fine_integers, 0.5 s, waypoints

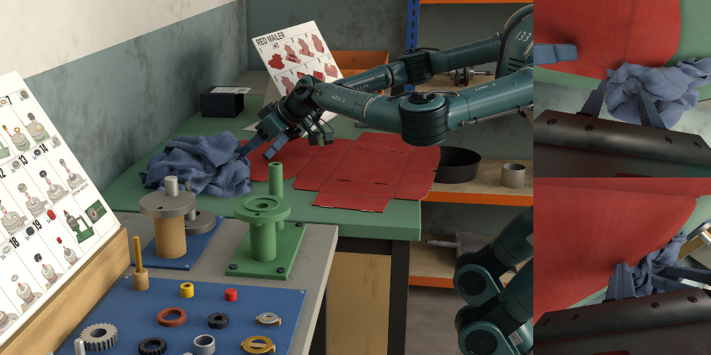R 686 81 22, 56 59 -58, -45 81 38, 0. L 708 169 65, 72 -12 -68, 16 99 -1, 50. Base. Camera 310 1572 523, 23 -91 -34, -97 -24 -3
68594,8106,2151,-3624,22582,7073,0,70764,16943,6496,1814,23119,-876,4964,0,0,0

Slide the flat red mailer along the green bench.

68515,7965,1638,-3611,22716,7015,17,70086,17188,7296,1616,23124,-888,4964,-9,-2,-3
